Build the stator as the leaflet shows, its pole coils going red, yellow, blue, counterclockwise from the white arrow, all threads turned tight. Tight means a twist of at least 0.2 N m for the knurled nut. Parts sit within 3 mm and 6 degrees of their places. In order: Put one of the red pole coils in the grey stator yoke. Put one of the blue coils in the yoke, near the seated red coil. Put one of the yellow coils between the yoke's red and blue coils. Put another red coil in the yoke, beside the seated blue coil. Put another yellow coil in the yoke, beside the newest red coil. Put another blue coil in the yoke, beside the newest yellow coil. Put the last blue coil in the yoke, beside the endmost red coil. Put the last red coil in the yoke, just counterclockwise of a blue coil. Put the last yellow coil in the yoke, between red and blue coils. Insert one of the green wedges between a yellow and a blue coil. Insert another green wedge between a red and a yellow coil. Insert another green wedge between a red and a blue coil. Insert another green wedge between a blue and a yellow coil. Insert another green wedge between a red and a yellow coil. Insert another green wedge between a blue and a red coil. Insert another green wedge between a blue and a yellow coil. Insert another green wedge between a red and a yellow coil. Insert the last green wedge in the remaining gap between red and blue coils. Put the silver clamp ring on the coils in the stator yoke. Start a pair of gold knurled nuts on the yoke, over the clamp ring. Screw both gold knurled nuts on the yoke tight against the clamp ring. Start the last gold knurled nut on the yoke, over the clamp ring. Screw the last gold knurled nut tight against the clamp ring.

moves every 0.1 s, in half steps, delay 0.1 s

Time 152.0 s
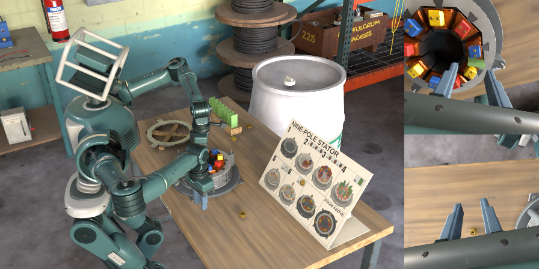C532 R482752537500600500442500581030e436692478 L486747606500600499491499400049e463683677

L511482628500520500500
L513488629502522501500e453508600
L511492628502526501500e448512592
L512496630502526501500e442514587
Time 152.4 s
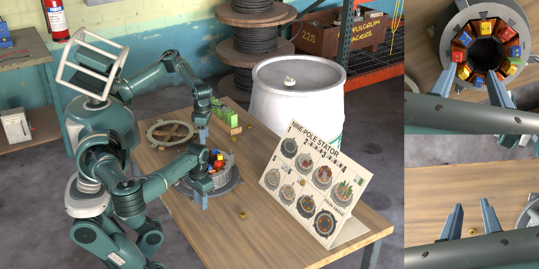C532 R482752537500600500442500581030e436692478 L488742632500600499477499403050e454683698

L512498630500526500500e439518580
L513498629500528500500e440520570
L511500628502528501500e440520563
L513502629503528499500e443520553
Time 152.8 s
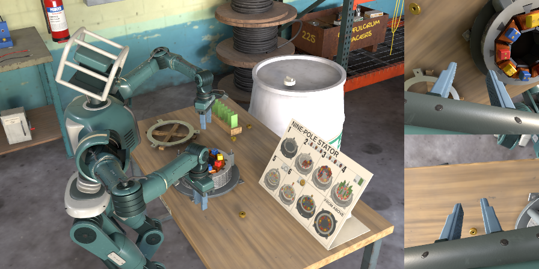C532 R482752537500600500442500581030e436692478 L490741659500600499458499409050e441687716

L513502629501530498500e444520547
L513504629501530498500e448522540
L512506630503530499500e452520533
L513506629503528499500e461514524
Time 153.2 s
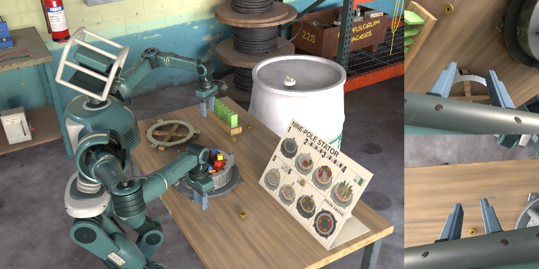C532 R482752537500600500442500581030e436692478 L492742686500600499440499420050e429691726

L513508629503528499500
L513510629503528499500
L512512630503526499500
L513514629501524498500
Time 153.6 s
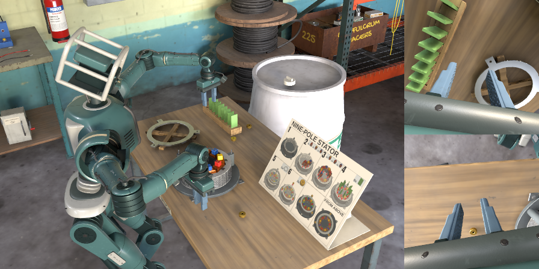C532 R482752537500600500442500581030e436692478 L494744713499600500425499433050e422695730

L513518629501524498500e504504500
L514522622503522499500
L513524608503518499500
L510528584503514499500
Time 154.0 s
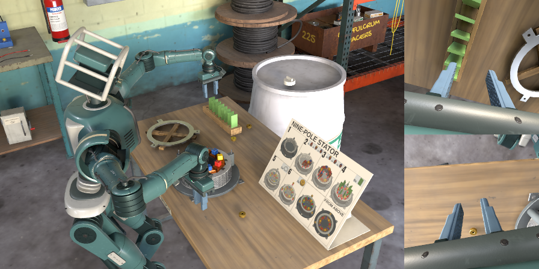C532 R482752537500600500442500581030e436692478 L495747736499600499416499445050e422696731

L507526552503510499500
L506520526
L504510509501502498500
hold
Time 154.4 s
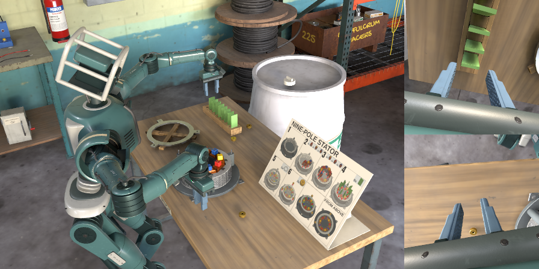C532 R482752537500600500442500581030e436692478 L496753752499600500412499453050e426699729

L501500498
hold
L500504500
L500512500
